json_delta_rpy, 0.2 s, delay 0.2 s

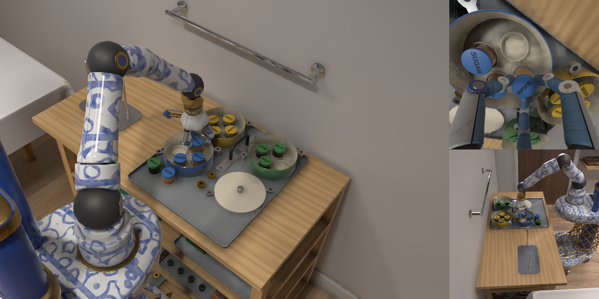R 542 118 67, 10 0 -99, 99 1 10, 37, tips 0 -27 146, 23 13 146, -23 14 146. Base. Camera -269 -582 1121, 57 41 -71, 62 -78 5

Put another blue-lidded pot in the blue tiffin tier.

{"arm": {"position": {"x": 0.0, "y": 0.1, "z": -4.8}, "grip": 0.16}}
